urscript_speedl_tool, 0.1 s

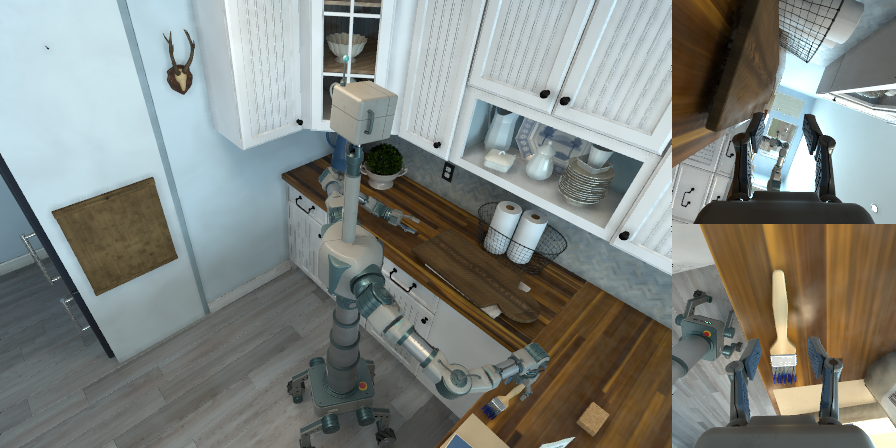R 710 1408 761, 1 100 0, 54 -1 -84, 60. L 449 1333 1595, 88 12 -47, 23 -95 19, 50. Base. Camera 1469, 2 64 77, 100 -3 0

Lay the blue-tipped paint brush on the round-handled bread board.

speedl(in_tool([-0.001, -0.001, 0.037, 0.00, 0.00, 0.00]), a=5) # right
rq_move(95) # right
speedl(in_tool([0.000, 0.000, 0.000, 0.00, 0.00, 0.00]), a=5) # left
rq_move(123) # left
set_base([0.000, 0.000, 0.00])
